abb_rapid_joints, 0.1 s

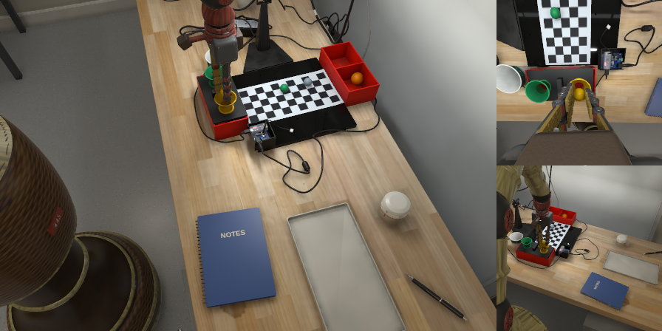R joints -35 29 32 80 0 39 12, 538 362 136, 0 0 -100, 40 -92 0, 23. Torso joints 262. Base. Camera 665 -321 836, -6 55 -83, 100 9 -1
MoveAbsJ [-35.4,28.7,32.5,79.5,0.2,39.1,11.6], vmax, fine, tool0;
g_MoveTo 22.5;
Set_torso [262.2];
Set_base [0.0,0.0,0.0];

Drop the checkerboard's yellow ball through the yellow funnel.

MoveAbsJ [-35.4,28.6,32.4,79.5,0.2,39.3,11.7], vmax, fine, tool0;
g_MoveTo 34.7;
Set_base [-0.1,0.0,0.0];
